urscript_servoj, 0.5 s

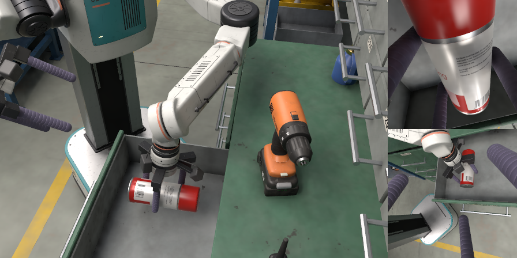R joints 152 74 47 95 -8 -87 136, 583 -331 418, 27 73 -63, 96 -15 23, 116. L joints 89 2 86 68 67 92 83, 631 -163 77, 0 -16 -99, 71 -70 11, 92. Torso joints 601. Camera 1169 -429 919, -58 40 -71, 56 83 0
servoj([2.6541, 1.2843, 0.8198, 1.6634, -0.1448, -1.5251, 2.3762]) # right
rq_move(0) # right
servoj([1.5564, 0.0335, 1.4957, 1.1935, 1.1652, 1.6065, 1.4561]) # left
rq_move(54) # left
set_torso([0.601])

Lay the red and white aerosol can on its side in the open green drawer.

servoj([2.6532, 1.2846, 0.8196, 1.6628, -0.1437, -1.5253, 2.3748]) # right
servoj([1.4686, 0.0227, 1.4671, 1.1636, 1.1313, 1.5203, 1.4763]) # left
rq_move(86) # left
